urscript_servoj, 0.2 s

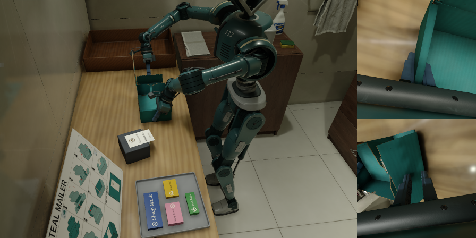R joints 76 54 -94 90 -70 60 -156, 478 -202 74, -3 50 -86, 4 -86 -50, 20. L joints 93 26 -128 109 -133 58 -74, 470 117 24, 46 2 -89, 4 -100 0, 9. Torso joints 487. Base. Camera 505 1235 986, -10 -75 -66, -99 13 1
servoj([1.3321, 0.9372, -1.6403, 1.5690, -1.2162, 1.0513, -2.7249]) # right
rq_move(209) # right
servoj([1.6267, 0.4590, -2.2360, 1.9051, -2.3263, 1.0132, -1.2871]) # left
rq_move(234) # left
set_torso([0.487])
set_base([0.000, 0.000, 0.0000])

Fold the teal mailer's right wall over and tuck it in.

servoj([1.3564, 0.9012, -1.6373, 1.6024, -1.2397, 1.0490, -2.6423]) # right
rq_move(151) # right
servoj([1.6178, 0.4554, -2.2366, 1.9052, -2.3533, 1.0175, -1.2675]) # left
rq_move(239) # left
set_base([0.000, 0.000, -0.0001])
